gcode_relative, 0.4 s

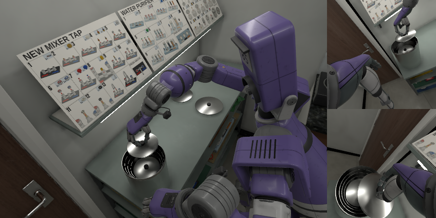R 530 186 249, 0 0 -100, 72 69 0, 14, tips 15 32 124, 24 60 125, 7 61 125, -10 42 56. L 304 409 301, 0 0 -100, -100 0 0, 96, tips 15 12 123, 21 -106 124, 4 -106 125, -13 -107 122. Base. Camera 180 579 847, 38 -65 -65, -90 -41 -11

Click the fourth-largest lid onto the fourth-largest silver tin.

T1 G91 G1 X3.7 Y19.3 Z-6.1 A0.0 B0.0 C0.0 S0.2
